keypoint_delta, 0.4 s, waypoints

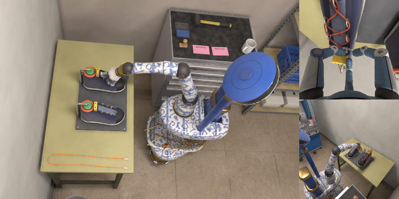R 8 1781 1010, -50 85 17, -47 -11 -88, 20, tips 0 -18 133, 15 9 132, -15 9 133. Base. Camera 1962, 15 89 44, 99 -17 0

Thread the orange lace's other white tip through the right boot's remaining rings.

R503504496479487501510506501t500500500i500500500m501500500 B500500500
